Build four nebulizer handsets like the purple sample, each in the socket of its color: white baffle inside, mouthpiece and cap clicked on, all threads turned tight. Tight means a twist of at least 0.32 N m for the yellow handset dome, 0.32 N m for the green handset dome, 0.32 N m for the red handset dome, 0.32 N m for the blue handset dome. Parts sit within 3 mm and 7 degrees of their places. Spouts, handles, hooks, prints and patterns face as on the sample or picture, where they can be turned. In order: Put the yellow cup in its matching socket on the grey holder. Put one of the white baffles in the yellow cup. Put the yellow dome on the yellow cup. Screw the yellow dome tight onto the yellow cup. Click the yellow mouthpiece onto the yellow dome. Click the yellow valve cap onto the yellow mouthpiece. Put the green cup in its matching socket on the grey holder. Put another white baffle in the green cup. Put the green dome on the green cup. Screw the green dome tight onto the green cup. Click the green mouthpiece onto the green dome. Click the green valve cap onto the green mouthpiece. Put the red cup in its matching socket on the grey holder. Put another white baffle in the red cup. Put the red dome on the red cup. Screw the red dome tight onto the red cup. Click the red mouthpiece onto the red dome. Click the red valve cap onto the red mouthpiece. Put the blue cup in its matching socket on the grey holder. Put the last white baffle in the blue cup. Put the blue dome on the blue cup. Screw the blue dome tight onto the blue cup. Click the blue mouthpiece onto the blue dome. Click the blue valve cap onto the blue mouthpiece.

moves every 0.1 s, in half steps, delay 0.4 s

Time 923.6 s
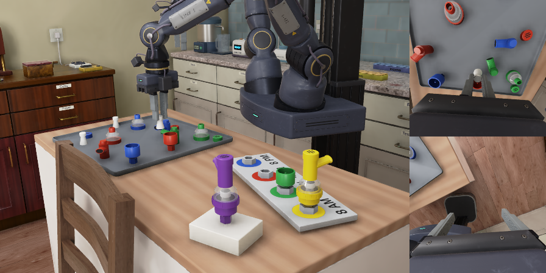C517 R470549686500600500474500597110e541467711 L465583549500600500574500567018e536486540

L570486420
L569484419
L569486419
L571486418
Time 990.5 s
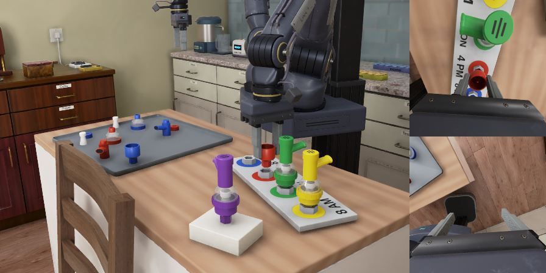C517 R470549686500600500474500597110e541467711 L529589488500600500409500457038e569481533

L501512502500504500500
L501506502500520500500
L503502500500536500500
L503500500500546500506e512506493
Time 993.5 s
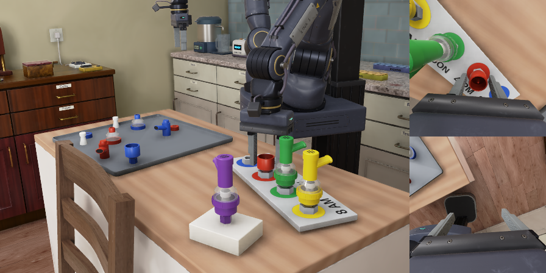C517 R470549686500600500474500597110e541467711 L528595488500600500413500549051e571485528

L440440527
L421456534
L409470538
L406480538
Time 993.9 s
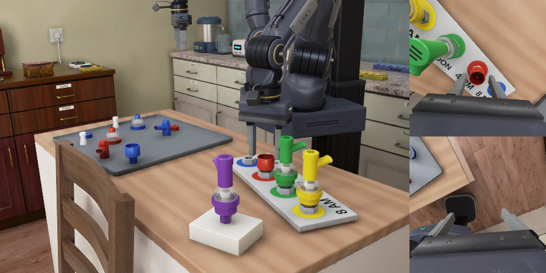C517 R470549686500600500474500597110e541467711 L526586489500600500413500549051e572481533

L404488539
L405494540
L407496539
L407498539e442530486
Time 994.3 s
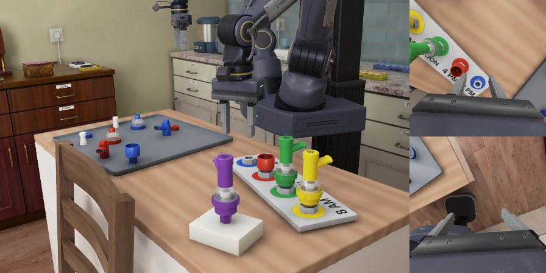C517 R470549686500600500474500597110e541467711 L508577496501600500413501548051e565482532

L405500540
L403502540
L406504538
L407506539
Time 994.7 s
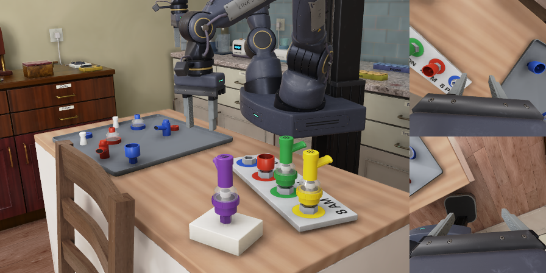C517 R470549686500600500474500597110e541467711 L487576504501600500413501548051e552488529

L407508539
L404512539
L409516538
L410522537500500503500
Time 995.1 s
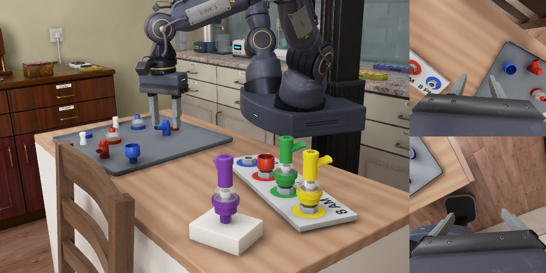C517 R470549686500600500474500597110e541467711 L465577513501600500413501548051e536496530

L422530533
L439536525
L464534515
L483528508
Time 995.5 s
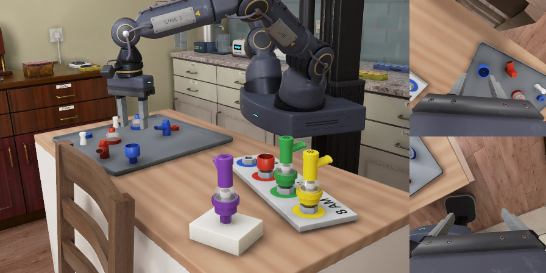C517 R470549686500600500474500597110e541467711 L444580521501600500413501548051e517508536

L497514502
hold
hold
hold
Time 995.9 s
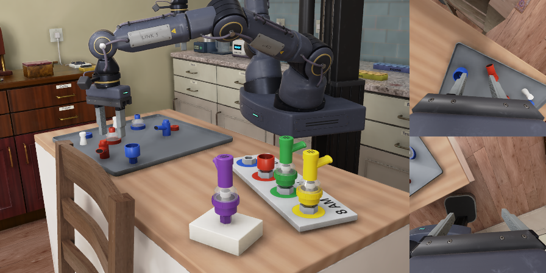C517 R470549686500600500474500597110e541467711 L432588526500600500413500548051e508517540

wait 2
L503500500
hold
L503498498
hold
L503498500
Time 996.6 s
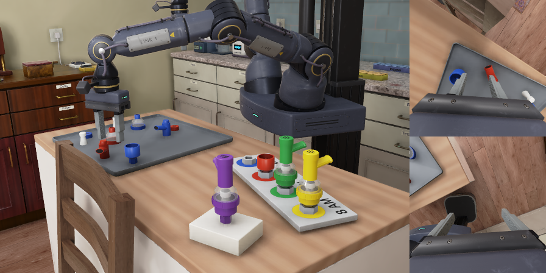C517 R470549686500600500474500597110e541467711 L432589526500600500413500548051e508517540

hold
B501497500
B505488500
B510474499
